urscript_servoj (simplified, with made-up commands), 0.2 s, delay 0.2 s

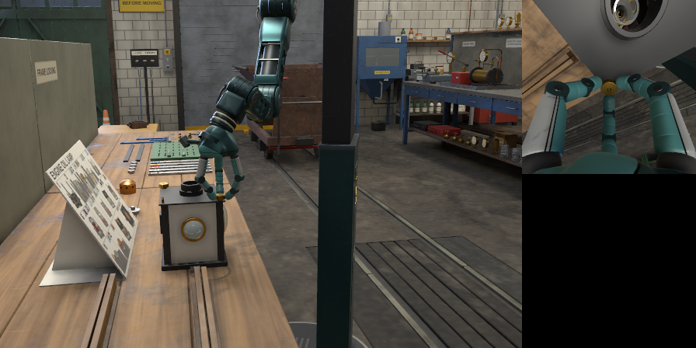R joints -91 32 76 -25 -77 -140, 118 523 185, -1 -1 -100, -64 -76 1, 24, tips 0 -21 152, 18 10 151, -18 10 152. Torso joints 827. Base. Camera -254 1669 517, 22 -95 -23, -97 -23 -1
servoj([-1.5843, 0.5601, 1.3182, -0.4405, -1.3453, -2.4463])
rq_move(213)
set_thumb([0.000, -0.021, 0.152])
set_index([0.018, 0.010, 0.151])
set_middle([-0.018, 0.010, 0.152])
set_torso([0.827])
set_base([0.000, 0.000, 0.0000])

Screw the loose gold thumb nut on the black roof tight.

servoj([-1.5211, 0.5095, 1.4050, -0.1218, -1.2244, -2.9569])
rq_move(206)
set_thumb([0.000, -0.023, 0.152])
set_index([0.020, 0.011, 0.152])
set_middle([-0.020, 0.011, 0.152])
set_base([0.000, 0.000, 0.0003])
